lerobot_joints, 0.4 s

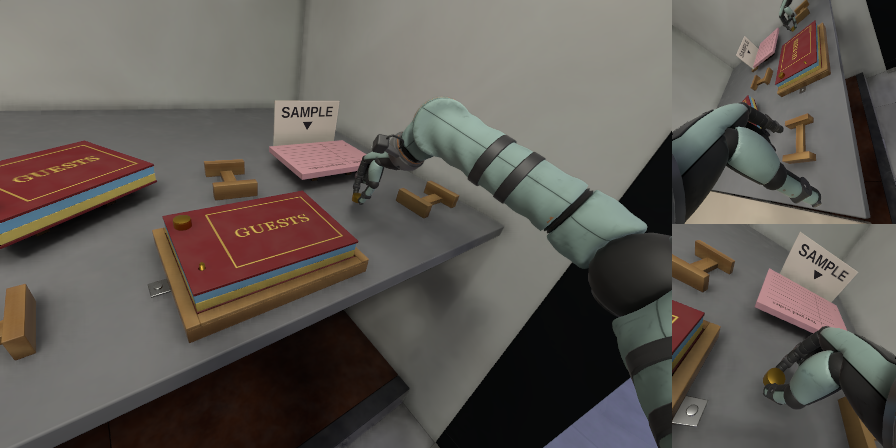R joints 104 70 -61 69 107 -76 55, 750 -295 55, 2 25 -97, 100 -8 0, 8, tips 13 24 104, 14 54 105, 5 37 55. L joints 124 111 -61 121 149 -92 34, 449 272 174, 0 0 -100, -77 64 0, 53, tips 13 6 105, 13 -85 105, 5 -36 63. Torso joints 71. Base. Head -22 12. Camera 293 -35 321, 75 -36 -55, -34 -93 14
{"right_j1.pos": 104.0, "right_j2.pos": 69.9, "right_j3.pos": -61.4, "right_j4.pos": 69.0, "right_j5.pos": 106.6, "right_j6.pos": -75.5, "right_j7.pos": 55.4, "right_grip.pos": 10, "right_thumb_x.pos": 13.1, "right_thumb_y.pos": 24.4, "right_thumb_z.pos": 104.3, "right_index_x.pos": 13.6, "right_index_y.pos": 54.4, "right_index_z.pos": 105.3, "right_middle_x.pos": 5.3, "right_middle_y.pos": 36.5, "right_middle_z.pos": 55.1, "left_j1.pos": 123.8, "left_j2.pos": 110.8, "left_j3.pos": -60.8, "left_j4.pos": 120.8, "left_j5.pos": 148.8, "left_j6.pos": -91.7, "left_j7.pos": 34.4, "left_grip.pos": 66, "left_thumb_x.pos": 12.8, "left_thumb_y.pos": 5.5, "left_thumb_z.pos": 104.7, "left_index_x.pos": 12.9, "left_index_y.pos": -84.7, "left_index_z.pos": 105.3, "left_middle_x.pos": 5.3, "left_middle_y.pos": -36.5, "left_middle_z.pos": 62.6, "t1.pos": 71.0, "forward.pos": 0.0, "left.pos": 0.0, "turn_left.pos": 0.0, "pan.pos": -21.9, "tilt.pos": 12.1}

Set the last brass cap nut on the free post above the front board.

{"right_j1.pos": 109.4, "right_j2.pos": 71.1, "right_j3.pos": -63.1, "right_j4.pos": 86.2, "right_j5.pos": 105.2, "right_j6.pos": -81.8, "right_j7.pos": 75.1, "right_grip.pos": 0, "right_thumb_x.pos": 14.1, "right_thumb_y.pos": 36.9, "right_thumb_z.pos": 100.7, "right_index_x.pos": 15.1, "right_index_y.pos": 41.5, "right_index_z.pos": 101.2, "right_middle_x.pos": 5.3, "right_middle_y.pos": 37.1, "right_middle_z.pos": 53.3, "left_j1.pos": 123.8, "left_j2.pos": 110.8, "left_j3.pos": -60.9, "left_j4.pos": 120.8, "left_j5.pos": 148.7, "left_j6.pos": -91.7, "left_j7.pos": 34.4, "left_grip.pos": 66, "left_thumb_x.pos": 12.7, "left_thumb_y.pos": 5.6, "left_thumb_z.pos": 105.2, "left_index_x.pos": 13.2, "left_index_y.pos": -84.5, "left_index_z.pos": 104.9, "left_middle_x.pos": 5.4, "left_middle_y.pos": -36.5, "left_middle_z.pos": 62.3, "t1.pos": 71.0, "forward.pos": 0.0, "left.pos": 0.0, "turn_left.pos": 0.0, "pan.pos": -21.9, "tilt.pos": 12.1}
